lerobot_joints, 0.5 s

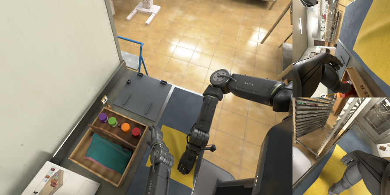R joints 60 26 -102 115 53 -49 1, 294 47 21, 1 -9 -100, -9 99 -9, 74, tips 12 -4 105, 18 83 105, 3 81 105, -11 83 103, -23 82 89. L joints 69 42 -97 111 31 -34 0, 510 40 102, 58 3 -82, -10 99 -3, 50, tips 12 -8 104, 18 -70 106, 3 -71 105, -11 -71 102, -23 -73 92. Torso joints 842. Base. Camera 391 239 857, 29 -44 -85, -86 -51 -3
{"right_j1.pos": 59.7, "right_j2.pos": 25.6, "right_j3.pos": -102.1, "right_j4.pos": 115.4, "right_j5.pos": 53.3, "right_j6.pos": -49.2, "right_j7.pos": 0.8, "right_grip.pos": 91, "right_thumb_x.pos": 12.5, "right_thumb_y.pos": -4.4, "right_thumb_z.pos": 104.6, "right_index_x.pos": 17.8, "right_index_y.pos": 82.9, "right_index_z.pos": 104.8, "right_middle_x.pos": 3.5, "right_middle_y.pos": 81.0, "right_middle_z.pos": 105.2, "right_ring_x.pos": -10.7, "right_ring_y.pos": 82.7, "right_ring_z.pos": 102.5, "right_little_x.pos": -23.1, "right_little_y.pos": 81.7, "right_little_z.pos": 89.0, "left_j1.pos": 69.3, "left_j2.pos": 41.9, "left_j3.pos": -97.3, "left_j4.pos": 111.4, "left_j5.pos": 31.0, "left_j6.pos": -34.2, "left_j7.pos": -0.2, "left_grip.pos": 62, "left_thumb_x.pos": 12.2, "left_thumb_y.pos": -8.3, "left_thumb_z.pos": 104.2, "left_index_x.pos": 18.1, "left_index_y.pos": -70.4, "left_index_z.pos": 105.7, "left_middle_x.pos": 2.8, "left_middle_y.pos": -70.5, "left_middle_z.pos": 105.2, "left_ring_x.pos": -10.6, "left_ring_y.pos": -70.7, "left_ring_z.pos": 102.2, "left_little_x.pos": -23.4, "left_little_y.pos": -73.1, "left_little_z.pos": 91.9, "t1.pos": 841.6, "forward.pos": 0.0, "left.pos": 0.0, "turn_left.pos": 0.0}

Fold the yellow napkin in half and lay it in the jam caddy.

{"right_j1.pos": 59.6, "right_j2.pos": 25.8, "right_j3.pos": -101.8, "right_j4.pos": 115.8, "right_j5.pos": 53.1, "right_j6.pos": -48.8, "right_j7.pos": 0.9, "right_grip.pos": 92, "right_thumb_x.pos": 12.5, "right_thumb_y.pos": -1.4, "right_thumb_z.pos": 105.5, "right_index_x.pos": 17.8, "right_index_y.pos": 78.9, "right_index_z.pos": 105.8, "right_middle_x.pos": 3.4, "right_middle_y.pos": 83.8, "right_middle_z.pos": 105.9, "right_ring_x.pos": -10.7, "right_ring_y.pos": 78.7, "right_ring_z.pos": 102.5, "right_little_x.pos": -23.1, "right_little_y.pos": 79.7, "right_little_z.pos": 90.0, "left_j1.pos": 69.3, "left_j2.pos": 41.9, "left_j3.pos": -97.3, "left_j4.pos": 111.4, "left_j5.pos": 31.0, "left_j6.pos": -34.2, "left_j7.pos": -0.2, "left_grip.pos": 61, "left_thumb_x.pos": 12.3, "left_thumb_y.pos": -8.1, "left_thumb_z.pos": 104.2, "left_index_x.pos": 18.1, "left_index_y.pos": -70.2, "left_index_z.pos": 105.7, "left_middle_x.pos": 2.9, "left_middle_y.pos": -70.7, "left_middle_z.pos": 105.3, "left_ring_x.pos": -10.5, "left_ring_y.pos": -70.9, "left_ring_z.pos": 102.2, "left_little_x.pos": -23.3, "left_little_y.pos": -72.6, "left_little_z.pos": 91.9, "t1.pos": 841.4, "forward.pos": 0.1, "left.pos": -0.1, "turn_left.pos": 0.0}
